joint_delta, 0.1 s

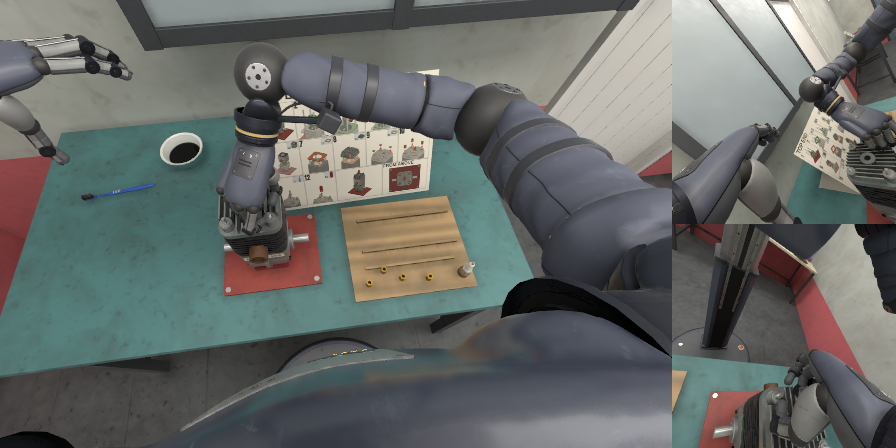R joints 65 18 -73 94 100 -88 -69, 393 25 253, 1 -2 -100, -79 62 -2, 12, tips 17 28 106, 17 66 108, 6 43 74, -10 40 66, -21 39 60. L joints 43 66 -30 114 105 -54 -26, 500 202 423, 21 -37 -91, -45 79 -42, 96, tips 15 23 117, 21 -116 117, 4 -117 119, -12 -118 115, -28 -114 94. Torso joints 768. Base. Head -16 63. Camera 111 -17 731, 43 -12 -89, -27 -96 0

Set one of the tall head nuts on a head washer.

R521498517511519481523501t500500500i500501500m500500500r500500501l500500500 Lt501500500m500500500l499500500 B500500500 E500500
